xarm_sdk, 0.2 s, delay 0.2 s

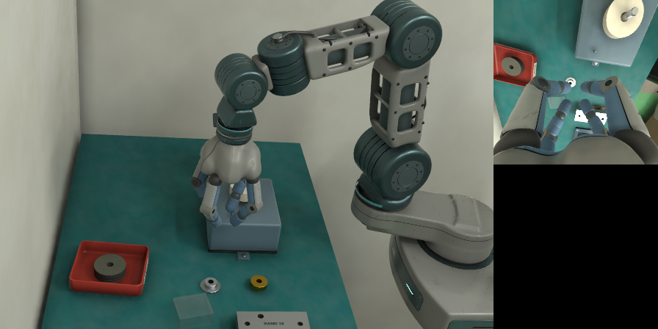R 541 32 150, 1 -1 -100, -81 59 -1, 30, tips 0 -25 157, 25 0 157, 0 24 157, -25 0 157. Base. Camera 681 956 870, -15 -82 -55, -99 11 11
arm.set_servo_cartesian([540.6, 32.4, 149.6, -179.3, 0.0, -126.1])
arm.set_gripper_position(161)
arm.move_thumb(0.0, -25.2, 157.2)
arm.move_index(25.0, 0.0, 157.0)
arm.move_middle(0.0, 24.2, 157.4)
arm.move_ring(-25.0, 0.0, 157.2)
base.move(0.0, 0.0, 0.0)

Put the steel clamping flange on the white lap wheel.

arm.set_servo_cartesian([555.4, 68.1, 82.5, -179.9, -0.4, -122.1])
arm.set_gripper_position(159)
arm.move_thumb(0.0, -24.2, 157.9)
arm.move_index(24.9, 0.0, 157.8)
arm.move_middle(0.0, 24.1, 157.6)
arm.move_ring(-24.5, 0.0, 157.3)
base.move(0.2, 0.0, 0.0)
